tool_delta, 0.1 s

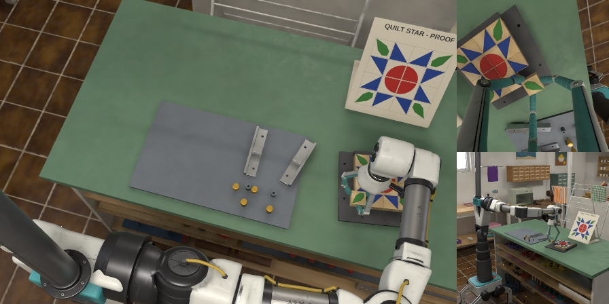R 362 1266 425, 1 100 0, -91 1 -41, 40, tips 0 -27 199, 21 12 199, -24 14 200. Base. Camera 1333, 0 91 41, 100 0 0

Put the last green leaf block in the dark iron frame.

R497499522499500499485t500512497i491495497m514487495 B500500500
